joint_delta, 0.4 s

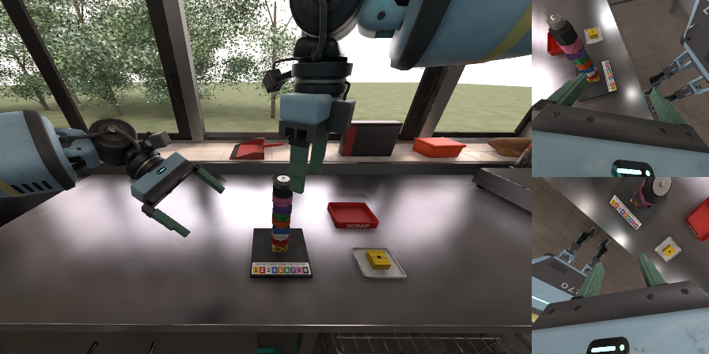R joints 157 19 -105 89 -46 94 10, 419 -66 371, -1 0 -100, 82 -58 0, 60. L joints 137 49 -113 97 -25 64 -89, 465 135 264, -18 -76 -63, -89 40 -22, 110. Torso joints 460. Base. Camera 170 0 512, 86 0 -50, 0 -100 0

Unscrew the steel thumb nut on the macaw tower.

R493434413387519473908500 L300503551513623275472474
